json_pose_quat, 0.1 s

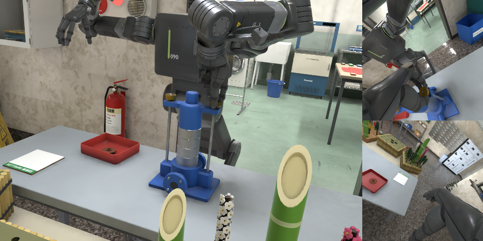R 292 -339 324, 0 0 -100, 100 0 0, 96, tips 15 -12 123, 21 106 124, 4 106 125, -13 107 122, -28 104 102. L 456 308 253, 1 0 -100, 97 24 1, 18, tips 15 -29 124, 24 -62 125, 6 -64 125, -10 -43 56, -22 -42 51. Base. Camera 1184 612 455, -83 -45 -31, -50 86 7
{"right": {"position": [0.292, -0.339, 0.324], "rotation": [0.001, 0.707, 0.707, 0.000], "gripper": 0.096, "thumb": [0.015, -0.012, 0.123], "index": [0.021, 0.106, 0.124], "middle": [0.004, 0.106, 0.125], "ring": [-0.013, 0.107, 0.122], "little": [-0.028, 0.104, 0.102]}, "left": {"position": [0.456, 0.308, 0.253], "rotation": [0.005, 0.618, 0.787, 0.002], "gripper": 0.018, "thumb": [0.015, -0.029, 0.124], "index": [0.024, -0.062, 0.125], "middle": [0.006, -0.064, 0.125], "ring": [-0.010, -0.043, 0.056], "little": [-0.022, -0.042, 0.051]}, "base": [0.000, 0.000, 0.000]}

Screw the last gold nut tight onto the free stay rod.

{"right": {"position": [0.292, -0.340, 0.323], "rotation": [-0.001, 0.707, 0.707, 0.000]}, "left": {"position": [0.456, 0.307, 0.254], "rotation": [-0.001, 0.736, 0.677, 0.001], "gripper": 0.004, "thumb": [0.013, -0.049, 0.118], "index": [0.023, -0.054, 0.123], "middle": [0.006, -0.053, 0.121], "ring": [-0.011, -0.042, 0.056], "little": [-0.021, -0.042, 0.051]}}
